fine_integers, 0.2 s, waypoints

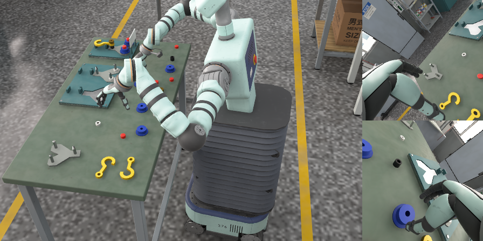R 503 -76 863, 0 0 -100, 80 60 0, 54, tips 13 6 105, 18 72 105, 4 73 106. L 392 428 1088, 0 0 -100, -100 0 0, 81, tips 13 10 103, 18 -89 104, 3 -89 105. Base. Camera -159 1465 2022, 21 -72 -66, -96 -26 -2
50253,-7637,86303,14025,28054,-29,5387,1257,613,10462,1795,7230,10548,355,7289,10552,39182,42786,108775,22190,-22215,-5,8060,1269,1030,10332,1784,-8899,10428,347,-8948,10526,0,0,0

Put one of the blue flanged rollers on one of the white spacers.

50205,-7569,82837,14027,28069,-39,4768,1257,1013,10462,1795,6881,10548,355,6890,10552,39223,42772,108759,22199,-22223,-9,8060,1268,1029,10332,1784,-8899,10428,347,-8948,10526,9,77,-2
